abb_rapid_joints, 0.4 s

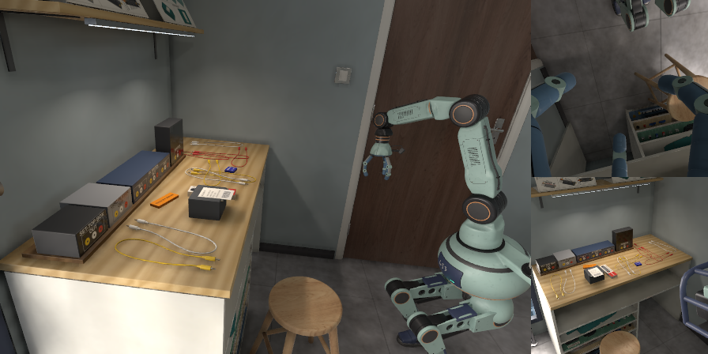R joints 58 7 100 16 76 -103, 268 -320 49, -3 17 -98, 77 63 8, 100, tips 0 -62 147, 48 28 147, -48 28 147. Torso joints 18. Base. Camera 1001 967 569, -14 -91 -39, -99 12 7
MoveAbsJ [58.4,7.4,99.9,16.0,75.6,-103.5], vmax, fine, tool0;
g_MoveTo 99.7;
Set_thumb [0.0,-61.6,146.8];
Set_index [48.5,28.0,146.9];
Set_middle [-48.5,28.0,146.9];
Set_torso [17.9];
Set_base [0.0,0.0,0.0];

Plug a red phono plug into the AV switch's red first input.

MoveAbsJ [56.7,6.8,97.1,26.3,79.8,-70.9], vmax, fine, tool0;
g_MoveTo 68.5;
Set_thumb [0.0,-48.6,146.8];
Set_index [32.5,18.5,138.7];
Set_middle [-32.5,18.4,138.7];
